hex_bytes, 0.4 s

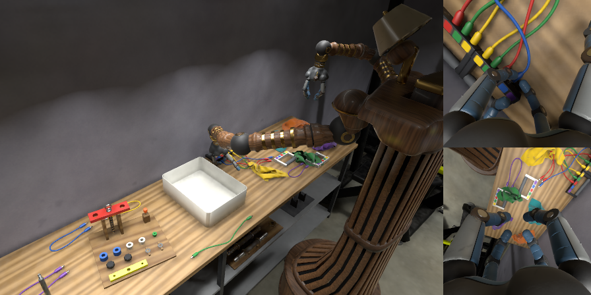R 582 683 1677, 0 100 0, -41 0 91, 44, tips 0 -32 178, 31 0 179, 0 31 178, -32 0 179. L 65 1147 1620, 22 95 24, 71 2 -70, 163, tips 0 148 155, 12 1 177, 0 -34 132, -21 -1 178. Base. Camera 1170, 3 54 84, 100 -5 0

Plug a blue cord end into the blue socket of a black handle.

801803801800800800C6D80080080080080080080080080080080080085083B7F783D5AD8922AF8008008008317F781180080080085B8227EF800800800
